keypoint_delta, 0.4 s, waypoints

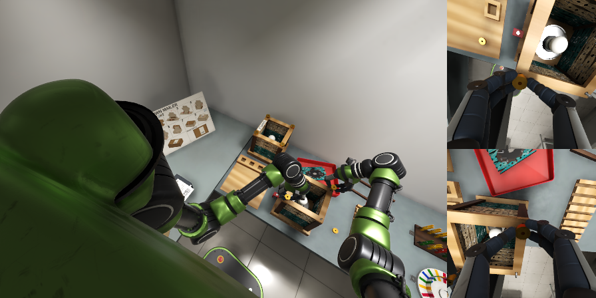R 493 762 331, 0 100 0, 93 0 -37, 15, tips 0 -16 145, 12 15 146, -12 17 147. L 280 762 283, 0 100 -1, 93 0 -36, 14, tips 0 15 145, 12 -15 146, -12 -15 146. Base. Camera 993, 0 82 58, 100 0 0

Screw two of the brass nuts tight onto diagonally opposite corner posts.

R500501500514500494486500505t500511496i500492497m500488496 L501502500487499504512499495t500483493i500515493m500516493 B501500500
